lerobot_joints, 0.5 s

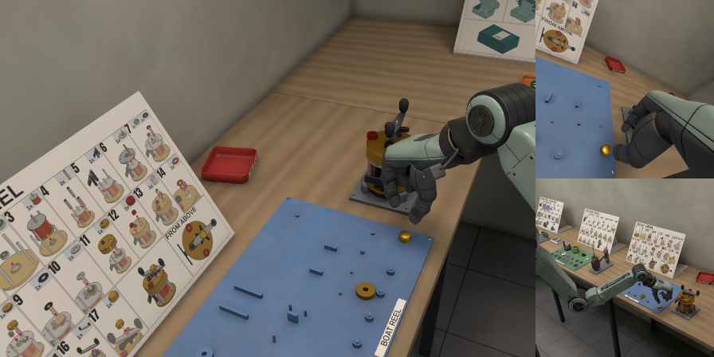R joints 4 18 97 5 -77 -6, 694 -6 58, 2 1 -100, 100 5 2, 15, tips 20 32 149, 20 80 151, 8 52 84, -13 49 75. Torso joints 623. Base. Camera 185 474 635, 73 -33 -60, -47 -88 -8
{"j1.pos": 4.0, "j2.pos": 18.1, "j3.pos": 96.7, "j4.pos": 4.8, "j5.pos": -76.9, "j6.pos": -6.4, "grip.pos": 13, "thumb_x.pos": 19.6, "thumb_y.pos": 32.2, "thumb_z.pos": 148.9, "index_x.pos": 20.3, "index_y.pos": 80.4, "index_z.pos": 150.5, "middle_x.pos": 8.1, "middle_y.pos": 52.1, "middle_z.pos": 84.4, "ring_x.pos": -13.5, "ring_y.pos": 48.8, "ring_z.pos": 74.5, "t1.pos": 622.9, "forward.pos": 0.0, "left.pos": 0.0, "turn_left.pos": 0.0}

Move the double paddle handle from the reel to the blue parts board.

{"j1.pos": 4.2, "j2.pos": 18.8, "j3.pos": 96.1, "j4.pos": 4.9, "j5.pos": -77.1, "j6.pos": -6.6, "grip.pos": 14, "thumb_x.pos": 19.7, "thumb_y.pos": 31.5, "thumb_z.pos": 148.8, "index_x.pos": 20.3, "index_y.pos": 81.3, "index_z.pos": 150.5, "middle_x.pos": 8.2, "middle_y.pos": 52.9, "middle_z.pos": 89.9, "ring_x.pos": -13.5, "ring_y.pos": 48.2, "ring_z.pos": 78.8, "t1.pos": 622.9, "forward.pos": 0.0, "left.pos": 0.0, "turn_left.pos": 0.0}
